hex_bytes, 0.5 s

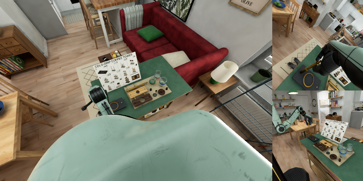R -285 702 334, 0 100 0, -60 0 80, 10, tips 19 35 149, 21 76 150, 8 53 90, -13 48 80. Camera 953, 0 86 50, 100 0 0

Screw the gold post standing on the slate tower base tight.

8047FB84A800800800F2580082E7FA8007CD7FA800800800800800800
